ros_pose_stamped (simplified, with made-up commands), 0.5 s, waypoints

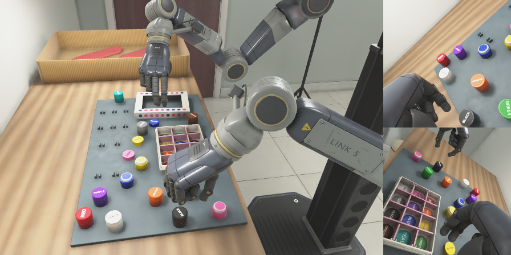R 541 -58 119, 0 7 -100, 24 97 6, 39, tips 15 20 124, 24 74 125, 6 74 125, -10 40 64, -21 39 59. L 523 281 97, -1 0 -100, -99 12 1, 22, tips 15 -21 124, 16 -72 125, 6 -44 74, -10 -40 66, -21 -39 60. Base. Camera 591 648 513, -15 -80 -57, -99 17 3
right_pose: {position: {x: 0.5410, y: -0.0576, z: 0.1188}, orientation: {x: -0.121, y: -0.992, z: -0.033, w: 0.006}}
right_gripper: {position: 0.0390}
right_thumb: {thumb_x: 0.0149, thumb_y: 0.0199, thumb_z: 0.1245}
right_index: {index_x: 0.0240, index_y: 0.0741, index_z: 0.1253}
right_middle: {middle_x: 0.0064, middle_y: 0.0737, middle_z: 0.1251}
right_ring: {ring_x: -0.0095, ring_y: 0.0396, ring_z: 0.0644}
right_little: {little_x: -0.0212, little_y: 0.0386, little_z: 0.0591}
left_pose: {position: {x: 0.5229, y: 0.2811, z: 0.0972}, orientation: {x: 0.663, y: -0.748, z: -0.002, w: 0.004}}
left_gripper: {position: 0.0223}
left_thumb: {thumb_x: 0.0151, thumb_y: -0.0207, thumb_z: 0.1238}
left_index: {index_x: 0.0157, index_y: -0.0724, index_z: 0.1252}
left_middle: {middle_x: 0.0062, middle_y: -0.0435, middle_z: 0.0741}
left_ring: {ring_x: -0.0098, ring_y: -0.0402, ring_z: 0.0661}
left_little: {little_x: -0.0215, little_y: -0.0390, little_z: 0.0596}
base: {forward: 0.0000, left: 0.0000, turn_left: 0.000}

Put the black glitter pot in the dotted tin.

right_pose: {position: {x: 0.5976, y: -0.1467, z: 0.1185}, orientation: {x: -0.293, y: -0.956, z: -0.015, w: 0.000}}
right_gripper: {position: 0.0395}
right_thumb: {thumb_x: 0.0145, thumb_y: 0.0191, thumb_z: 0.1244}
right_index: {index_x: 0.0240, index_y: 0.0742, index_z: 0.1253}
right_middle: {middle_x: 0.0063, middle_y: 0.0739, middle_z: 0.1250}
right_ring: {ring_x: -0.0095, ring_y: 0.0406, ring_z: 0.0664}
right_little: {little_x: -0.0209, little_y: 0.0387, little_z: 0.0594}
left_pose: {position: {x: 0.5383, y: 0.2702, z: 0.0684}, orientation: {x: 0.659, y: -0.752, z: -0.001, w: 0.001}}
left_gripper: {position: 0.0242}
left_thumb: {thumb_x: 0.0152, thumb_y: -0.0196, thumb_z: 0.1237}
left_index: {index_x: 0.0156, index_y: -0.0744, index_z: 0.1254}
left_middle: {middle_x: 0.0061, middle_y: -0.0433, middle_z: 0.0742}
left_ring: {ring_x: -0.0099, ring_y: -0.0401, ring_z: 0.0662}
left_little: {little_x: -0.0215, little_y: -0.0391, little_z: 0.0598}
base: {forward: -0.0002, left: -0.0001, turn_left: 0.000}
